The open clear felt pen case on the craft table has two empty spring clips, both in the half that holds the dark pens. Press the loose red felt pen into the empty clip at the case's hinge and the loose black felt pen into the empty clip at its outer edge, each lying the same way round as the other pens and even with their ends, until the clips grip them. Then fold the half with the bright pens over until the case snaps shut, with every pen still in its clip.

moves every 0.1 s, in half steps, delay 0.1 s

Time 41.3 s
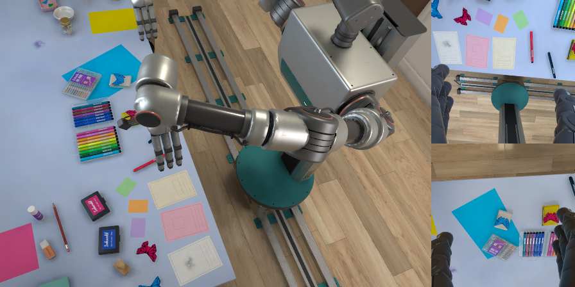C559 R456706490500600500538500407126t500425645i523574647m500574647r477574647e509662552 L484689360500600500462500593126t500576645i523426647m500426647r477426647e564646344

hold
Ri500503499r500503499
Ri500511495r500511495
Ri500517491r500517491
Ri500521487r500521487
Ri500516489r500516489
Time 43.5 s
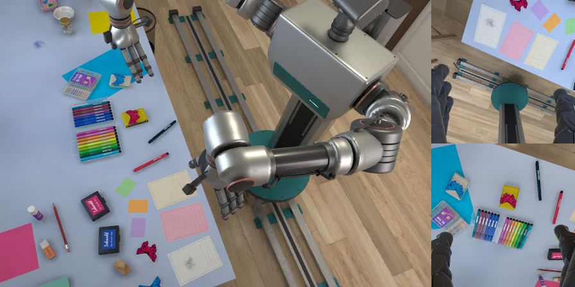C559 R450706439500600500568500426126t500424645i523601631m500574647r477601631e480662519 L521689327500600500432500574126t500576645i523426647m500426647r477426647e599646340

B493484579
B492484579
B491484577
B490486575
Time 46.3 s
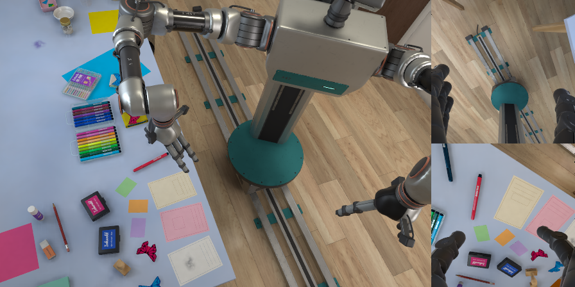C559 R484731378502600499579498439089t500442645i523600631m500549646r477600631e457675456 L615689314500600500402500518126t500576645i523426647m500426647r477426647e672646372

R485566540498528499500t500508499m500487487
R488564533501520498500t500509500m500488487e492524533
R489562527501514498500t500509497m500489490e495518526
R492560523498510499500t500510494m500490496
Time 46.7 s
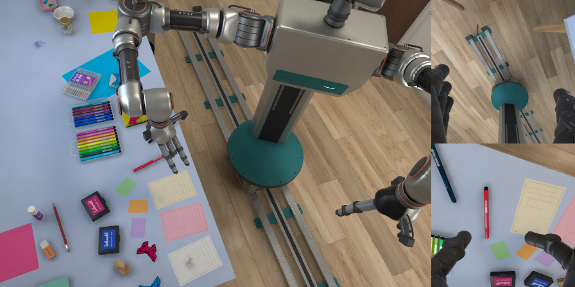C559 R481746387502600498565497424063t500451645i523600631m500532633r477600631e454683466 L615688314500600500402500518126t500576645i523426647m500426647r477426647e672646372

R491562525498510499500t500510490m500491498
R491562525500510500500t500510487m500495499
R492558523500510500500t500511489m500495500
R493544517498508499500t500509493m500497500
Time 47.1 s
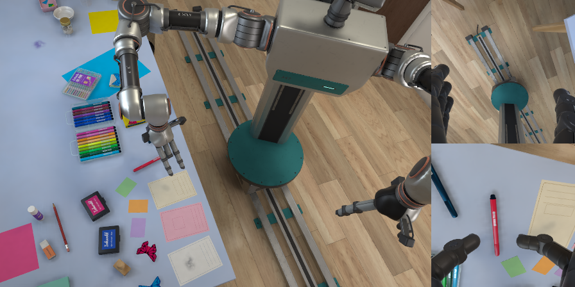C559 R479760392502600497559496419040t500465633i523600631m500523630r477600631e454687471 L615689314500600500402500518126t500576645i523426647m500426647r477426647e672646372

R495532511498504499500t500508497
R498516506500502500500t500506500
R501504503t500507501
Rt500503500i500502498m500498499r500502498
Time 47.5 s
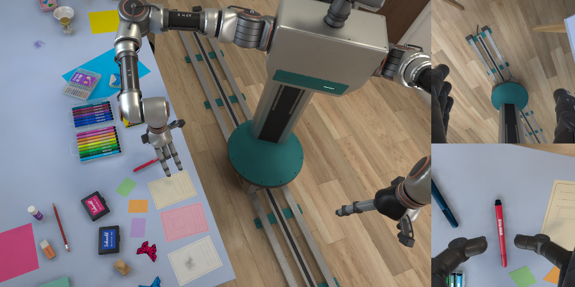C559 R478766394503600497556496417029t500474629i523600631m500520630r477600631e453690474 L615689314500600500402500518126t500576645i523426647m500426647r477426647e672646372

Rt500504498i500500499m500494497r500500499
R498502499t500500499i500502498m500500501r500502498
R491510496t500502499i500502498m500497499r500502498
R484522492t500501501i500503498m500503501r500503498
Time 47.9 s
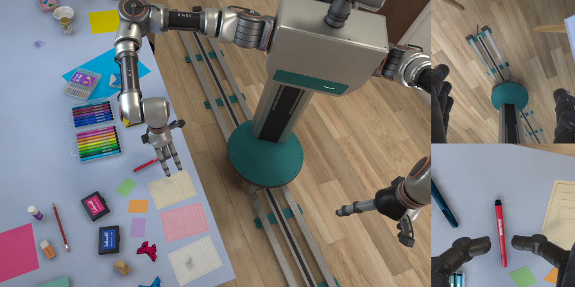C559 R478766394503600497556496417023t500477628i523598633m500518630r477598633e453690474 L615689314500600500402500518126t500576645i523426647m500426647r477426647e672646372

R477536487m500503501
R474544485i500504496m500503501r500504496
R479542488
R487538494e500516493 Le500502500
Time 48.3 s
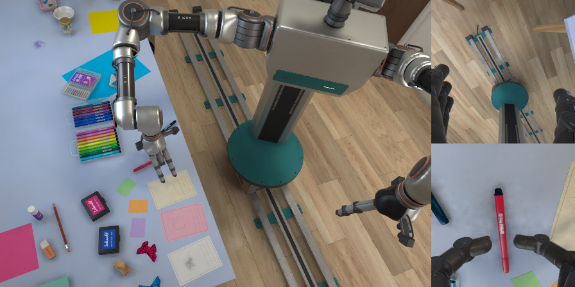C559 R473774391503600497556496417024t500478629i523601631m500520630r477601631e453690471 L615689314500600500402500518126t500576645i523426647m500426647r477426647e672646372

R495530497
R500524500
R500516500
R500512500
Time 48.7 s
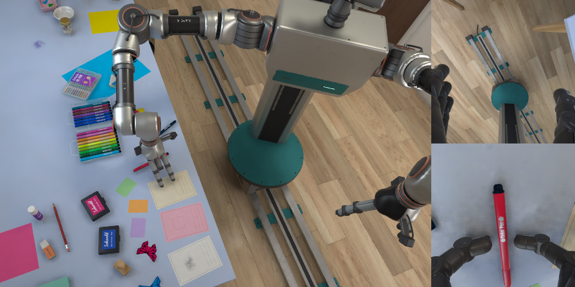C559 R472780391503600497556496417024t500478628i523602629m500520630r477602629e454693469 L615689314500600500402500518126t500576645i523426647m500426647r477426647e672646372

R500510500
Rt500500502
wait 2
R500498500t500502502m500498500
R500490500t500504502m500496501
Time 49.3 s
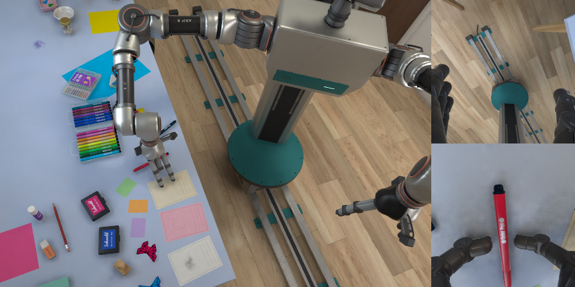C559 R472781391502600497556496417024t500479627i523602629m500520630r477602629e454693468 L615689314500600500402500518126t500576645i523426647m500426647r477426647e672646372

R500490500t500504501m500495501
Rt500504500m500495500
Rt500504500m500495500
Rm500495500
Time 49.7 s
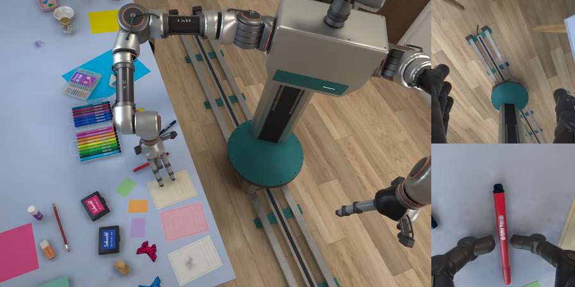C559 R472779391503600497556496417016t500482629i523602629m500515631r477602629e453693469 L615689314500600500402500518126t500576645i523426647m500426647r477426647e672647372

Rt500503500m500495500
Rt500504500m500495500
R500500500t500504500m500495500
Rt500505499m500495499
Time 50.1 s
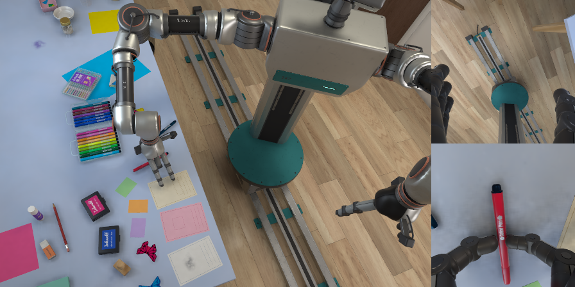C559 R472779391503600497556496417006t500486630i523602629m500510631r477602629e453693469 L615689314500600500402500518126t500576645i523426647m500426647r477426647e672646372

Rt500501498i500499501m500497498r500499501
Ri500496503m500496497r500496503
Ri500495504r500495504
Ri500495504r500495504
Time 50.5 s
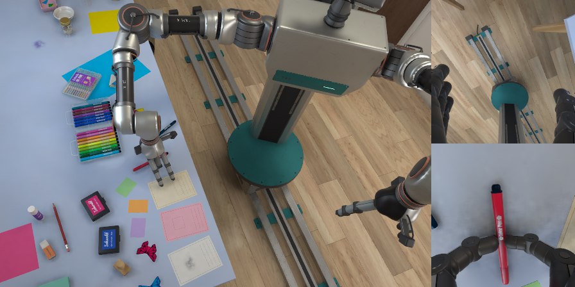C559 R472779391503600497556496417005t500486629i523600631m500509631r477600631e453693469 L615689314500600500402500518126t500576645i523426647m500426647r477426647e672646372

hold
Rt500502499i500496503m500497498r500496503
hold
R500496500i500496503r500496503
R500490500
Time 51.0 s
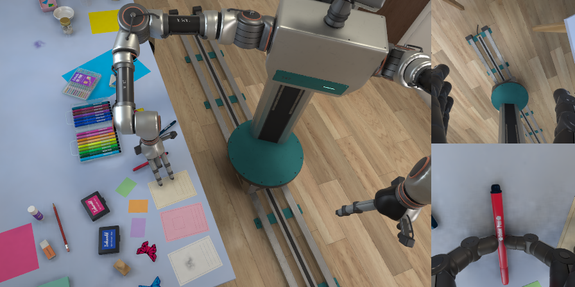C559 R472779391503600497556496417005t500485629i523595635m500509631r477595635e453693469 L615689314500600500402500518126t500576645i523426647m500426647r477426647e672646372

R500476500
R496462502i500499501r500499501
R476454515498502499500
R453452531498506499500
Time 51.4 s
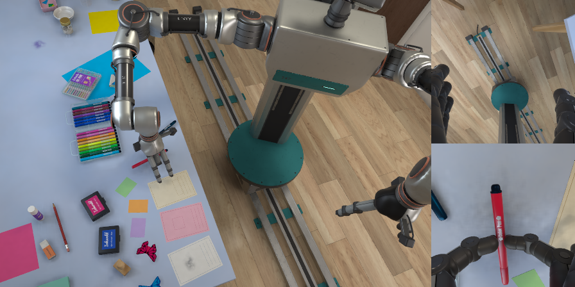C559 R471773391503600496556495417005t500485629i523592637m500509631r477592637e453692471 L615689313500600500402500518126t500576645i523426647m500426647r477426647e672646372

R430458547500510500500
R412470559500514500500
R404484564498514499500
R402494564498514499500
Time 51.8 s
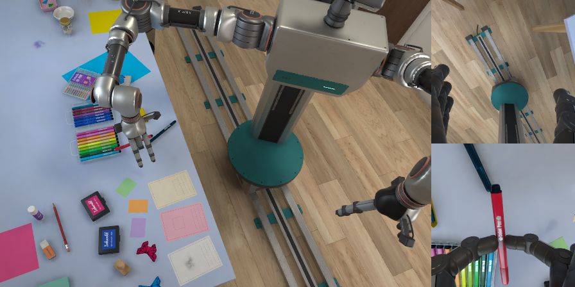C559 R454764403503600495549494413005t500485629i523592637m500509631r477592637e454695486 L615689314500600500402500518126t500576645i523426647m500426647r477426647e672646372

R402500564500514500500
R404506564499514502500e512518547
R408514561499514502500e510518538
R414520556500512500500e508512524
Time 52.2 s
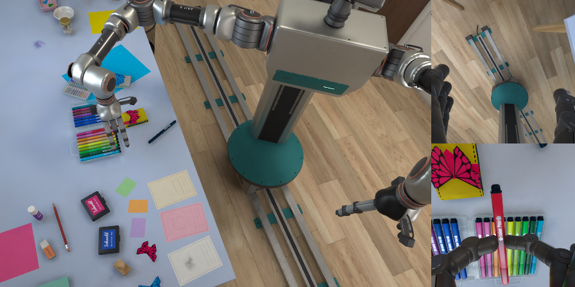C559 R433765417504600493539492408005t500485629i523592637m500509631r477592637e456699499 L615689314500600500402500518126t500576645i523426647m500426647r477426647e673646372

R431528545500510500500
R450530531499508502500
R473524515
R491518506
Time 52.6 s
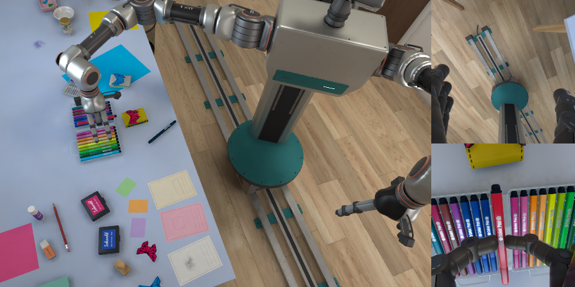C559 R419771426504600492533491406005t500485629i523592637m500509631r477592637e457700502 L615689314500600500402500518126t500576645i523426647m500426647r477426647e673646372

R499510502
hold
hold
hold
R497502498
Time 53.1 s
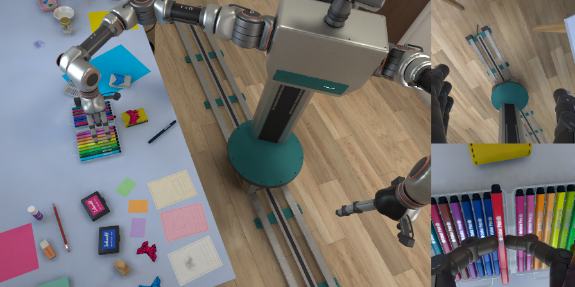C559 R418773427503600492533491406005t500485629i523592637m500509631r477592637e457700503 L615689314500600500402500518126t500576645i523426647m500426647r477426647e672646372

R493506496
R490510493
R489512495
R492514497
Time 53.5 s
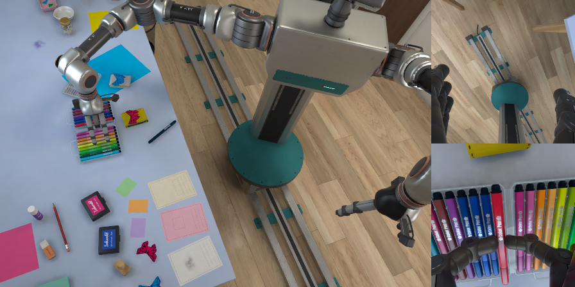C559 R417774426503600492533491406005t500485629i523592637m500509631r477592637e456700501 L615689314500600500402500518126t500576645i523426647m500426647r477426647e672646372

R497512498
R498508499
R500506500
hold
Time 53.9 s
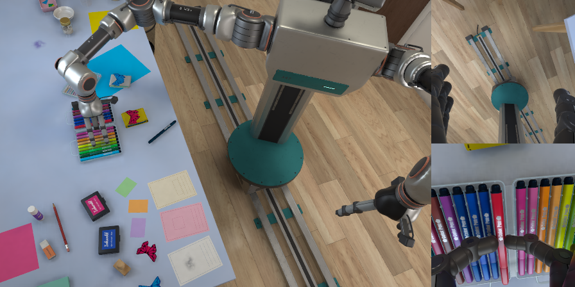C559 R416776425503600492533491406005t500485629i523592637m500509631r477592637e456699499 L615689314500600500402500518126t500576645i523426647m500426647r477426647e672646372

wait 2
Rt500501499m500499499
Rt500501500m500499500
Rt500499500m500501500
Rt500498500m500502500
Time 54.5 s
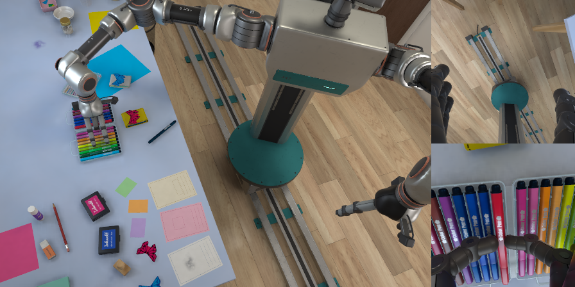C559 R416777425503600492533491406006t500486629i523592637m500509631r477592637e456699499 L615689314500600500402500518126t500576645i523426647m500426647r477426647e672646372

Rt500497500m500503500
Rt500497500i500505497m500506500r500505497
Rt500499500i500507495r500507495
Ri500507494r500507494
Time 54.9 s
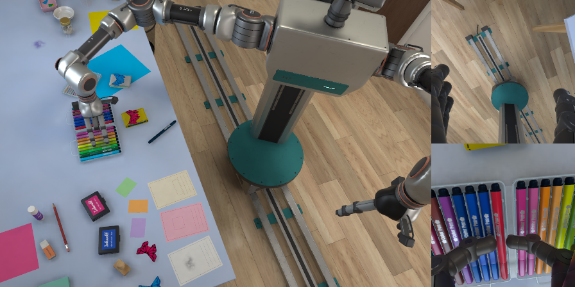C559 R416777425503600492533491406011t500483629i523594636m500512631r477594636e456699499 L615689314500600500402500518126t500576645i523426647m500426647r477426647e673646372

Ri500505496r500505496
hold
Ri500503498r500503498
Ri500504496r500504496
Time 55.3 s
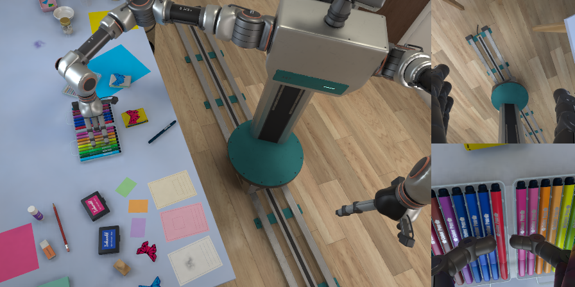C559 R416777425503600492533491406015t500483629i523599632m500515631r477599632e456699499 L615689314500600500402500518126t500576645i523426647m500426647r477426647e673646372

Ri500502498r500502498
Ri500502498r500502498
hold
R502500497503500502500t500495500m500505500
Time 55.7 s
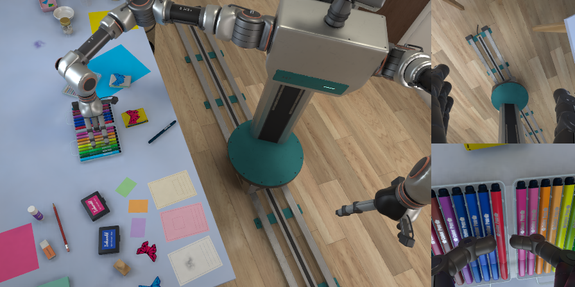C559 R416777425503600492533491406015t500483629i523602630m500515631r477602630e456699499 L615689314500600500402500518126t500576645i523426647m500426647r477426647e673646372

R506498492509500504500
R509496487512500503500
R512498486514500504500
R508500491511500505500
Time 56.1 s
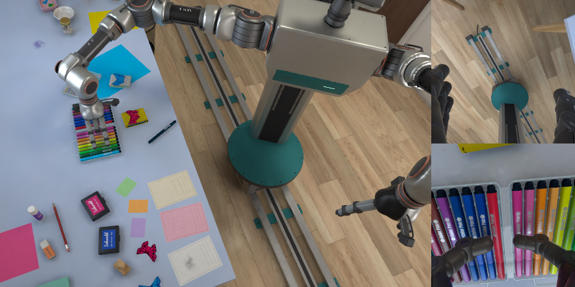C559 R417776424501600497533497406023t500479629i523602629m500519631r477602629e455698496 L615689314500600500402500518126t500576645i523426647m500426647r477426647e672646372

R505502496
R501506498501500498500
R500508500
R500510500
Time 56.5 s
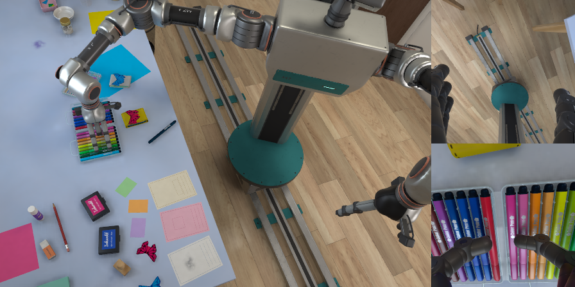C559 R418777422499600502533502406024t500478629i523602629m500520631r477602629e455697493 L615689314500600500402500518126t500576645i523426647m500426647r477426647e672646372

R500510500
R500510500
R500510500
hold
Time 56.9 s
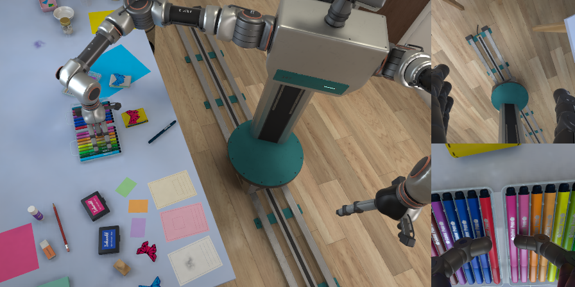C559 R418778423499600502533502406024t500478628i523603629m500520630r477603629e455697492 L615689314500600500402500518126t500576645i523426647m500426647r477426647e673646372

hold
Rt500501501m500499500
Rt500503500i500499501m500496499r500499501
Rt500506499i500494505m500492497r500494505
Rt500508497m500488494
Rt500508498m500489495
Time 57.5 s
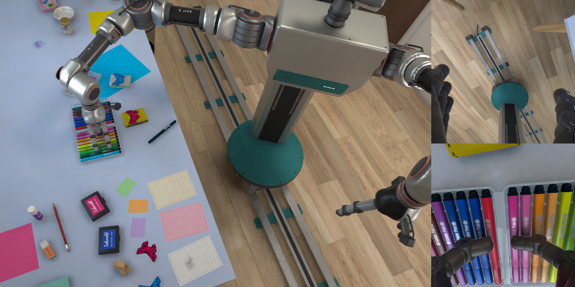C559 R418778423499600502533502406017t500480627i523602629m500515628r477602629e455697493 L615689314500600500402500518126t500576645i523426647m500426647r477426647e673646372

Rt500507498i500494505m500492497r500494505
Ri500494505m500497500r500494505
Rt500495504i500502499m500510506r500502499
Rt500495504
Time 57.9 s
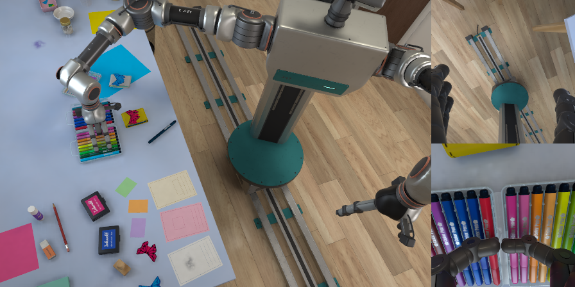C559 R418778422500600501533500406001t500488625i523601631m500506625r477601631e455697493 L615689314500600500402500518126t500576645i523426647m500426647r477426647e673646372

Rt500494504i500503498r500503498
Rt500494504
Rt500494504i500501499r500501499
Rt500493505i500502498m500502502r500502498
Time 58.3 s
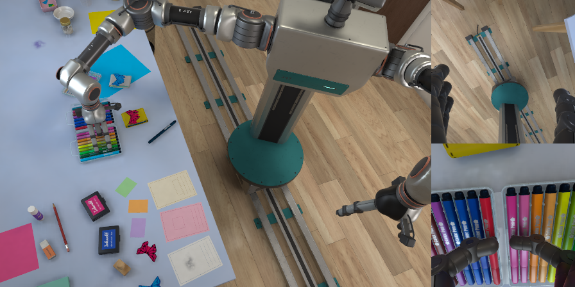C559 R419778422499600502533502406012t500485626i523603629m500515629r477603629e455697493 L616689314500600500402500518126t500576645i523426647m500426647r477426647e673646372

Ri500502499r500502498
Rt500493505m500502502
Rt500493505i500499501r500499500
Rt500491505m500504502
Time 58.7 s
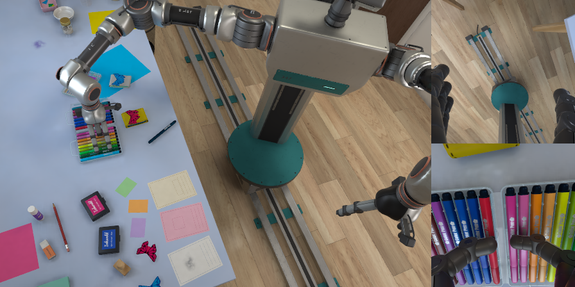C559 R419778422499600502533502406014t500484627i523604628m500515630r477603628e455697492 L616689314500600500402500518126t500576645i523426647m500426647r477426647e673646372

R499506502t500484505m500511501r500501499
R498502503t500477503m500518500r500503497
R498496503t500471504m500524502r500504496
R500488500t500467509m500519510r500503497
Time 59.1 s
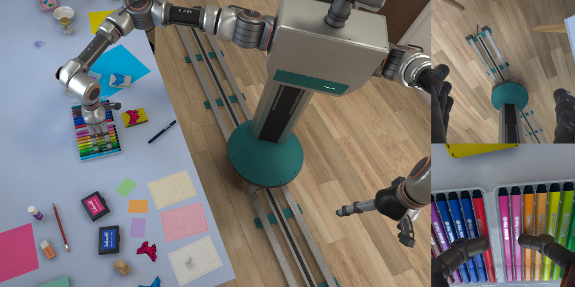C559 R418777422499600502533502406040t500471630i523603629m500528631r477601630e455697492 L615689314500600500402500518126t500576645i523426647m500426647r477426647e673646372

R502480497t500463511m500513514r500502498
R504474493t500470508m500505510
R504476491498500499500t500492506m500505506
R505480489t500509504
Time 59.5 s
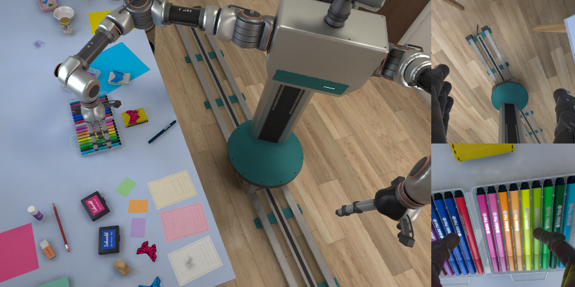C559 R419772421499600502533502406096t500432642i523603629m500545645r477601630e455697493 L615689314500600500402500518126t500576645i523426647m500426647r477426647e672646372

R505486489t500515503m500502501
R506492487498500499500t500515501
R506494487t500511500
R508494488
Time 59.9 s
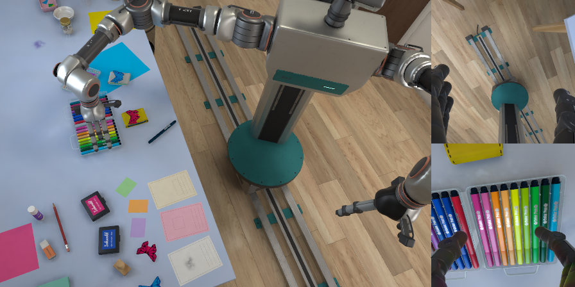C559 R420769419500600501533501406085t500446645i523603629m500548646r477601631e455697492 L615689314500600500402500518126t500576645i523426647m500426647r477426647e672646372

R507494490497500501500
R503496492
R502498497
R501500498
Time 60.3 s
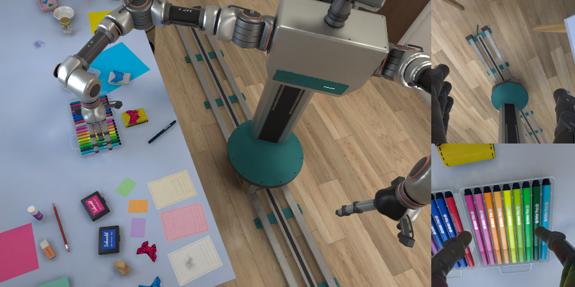C559 R421768417500600500533500406080t500450645i523603629m500548646r477601631e454696492 L615689314500600500402500518126t500576645i523426647m500426647r477426647e672646372

hold
hold
R497502508t500499500m500498500r500501499
R494504516502498501500m500497500
R492506523503494499500t500506500i500498502m500487500r500499500
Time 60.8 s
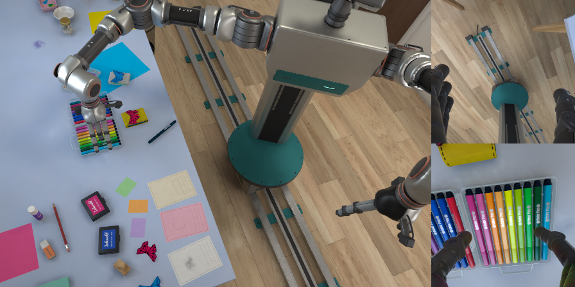C559 R421769418500600500533500406080t500450645i523603629m500547646r477601631e454696492 L615689313500600500402500518126t500576645i523426647m500426647r477426647e673646372

R491508528503494499500t500503500i500499500m500499500r500502498
R493512524502496501500r500504496
R494516516502496501500i500502498r500503498
R497516508i500502498
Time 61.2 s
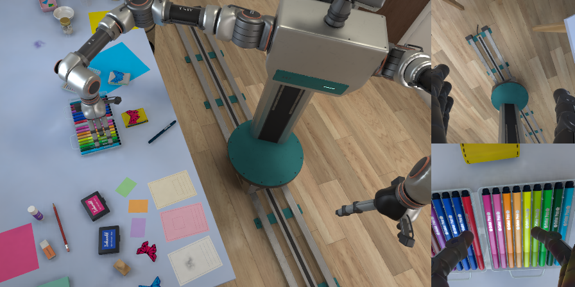C559 R419771423499600501537502407074t500453645i523599632m500544646r477599632e455697495 L615689314500600500402500518126t500576645i523426647m500426647r477426647e673646372

R500516500r500504497
R500514500i500504496
R500512500i500503498
R500510500
